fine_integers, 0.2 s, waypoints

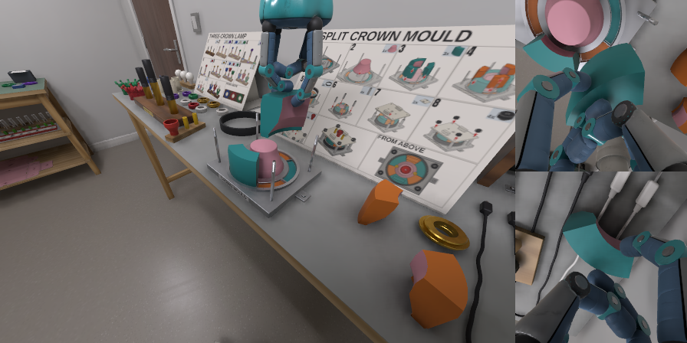R 34 -824 89, -1 0 -100, -79 -62 0, 0, tips 0 22 81, 30 0 123, 0 -5 105, -26 0 124. L 435 28 185, -1 -1 -100, 68 -74 0, 0, tips 0 -22 84, 21 0 124, 0 2 108, -21 0 124. Base. Head 11 38. Camera 161 17 252, 77 16 -62, 20 -98 0
3384,-82371,8940,28259,-13717,-118,0,0,2201,8105,2975,0,12299,0,-500,10546,-2564,0,12353,43496,2821,18462,29219,11408,-132,0,0,-2204,8359,2059,0,12384,0,151,10756,-2094,0,12376,0,0,0,1997,6674

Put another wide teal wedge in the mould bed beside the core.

3382,-82384,8935,28258,-13717,-118,0,0,2301,8405,2985,0,12293,0,-1041,10182,-2594,0,12371,47749,5803,17232,29695,10125,-143,0,0,-2317,8436,1358,0,12105,0,702,10382,-1316,0,12093,-2,0,0,1991,6673
